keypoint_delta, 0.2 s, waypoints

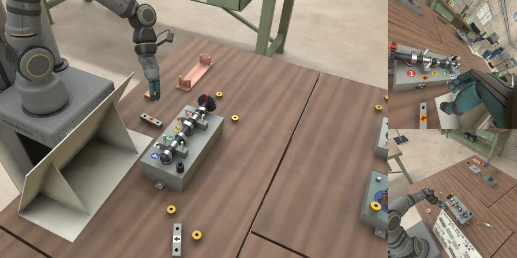R -113 634 798, 0 100 3, 16 3 -99, 33, tips 13 17 104, 17 62 105, 3 62 105. Base. Camera 1635, 0 70 71, 100 0 0

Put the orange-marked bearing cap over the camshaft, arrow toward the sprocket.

R482516515513501503491500493t500500500i500500500m500500500 B500500500
